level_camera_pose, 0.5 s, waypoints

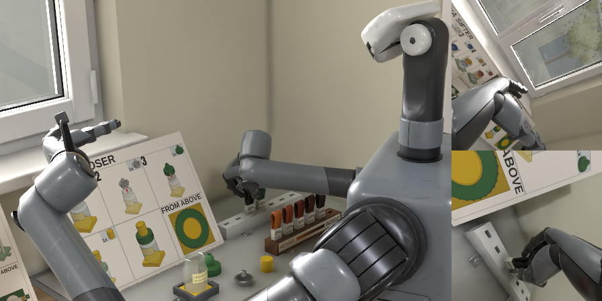R 36 745 1798, 36 84 41, -75 0 66, 24, tips 17 27 123, 25 66 125, 6 67 125, -13 40 67. L -258 401 1283, 45 -12 89, 85 -25 -46, 96, tips 17 13 122, 29 -106 124, 6 -107 125, -18 -107 121. Camera 839, -1 33 94, 100 3 0
R509686699536584541425500566024t500500500i500500500m500500500r500500500 L435600571545488589585475454096t500500500i500500500m500500500r500500500

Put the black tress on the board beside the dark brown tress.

R509686699536584541425500566007t500507500i498488500m500491500
